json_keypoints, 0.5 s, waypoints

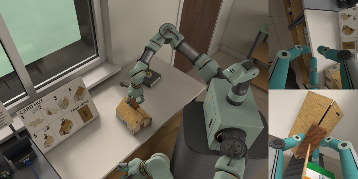R 488 -195 187, 8 0 -100, -72 -69 -5, 28, tips 0 -29 147, 13 14 143, -12 14 143. L 488 269 241, 62 -17 -77, 74 -20 64, 22, tips 0 19 147, 16 -9 146, -17 -10 147. Base. Camera 393 704 1239, 7 -69 -72, -99 -10 0
{"right": {"points": [479.1, -194.7, 306.9, 505.4, -178.8, 188.5, 470.9, -211.8, 186.1], "thumb": [0.0, -28.8, 147.4], "index": [12.5, 13.6, 143.1], "middle": [-12.4, 13.6, 143.5]}, "left": {"points": [414.1, 289.4, 333.6, 503.9, 264.6, 255.1, 472.5, 273.1, 227.9], "thumb": [0.0, 19.4, 146.9], "index": [16.2, -9.2, 146.3], "middle": [-16.9, -9.9, 146.9]}, "base": [0.0, 0.0, 0.000]}

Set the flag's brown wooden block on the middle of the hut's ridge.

{"right": {"points": [476.9, -199.3, 286.9, 499.8, -186.0, 168.7, 476.3, -209.0, 166.2], "thumb": [0.0, -10.2, 140.5], "index": [7.4, 3.7, 139.1], "middle": [-7.0, 3.4, 139.0]}, "left": {"points": [414.2, 289.3, 333.7, 504.1, 264.6, 255.2, 472.5, 273.2, 228.0], "thumb": [0.0, 19.1, 146.2], "index": [16.2, -8.9, 146.2], "middle": [-17.4, -9.8, 146.8]}, "base": [0.0, -0.1, 0.000]}
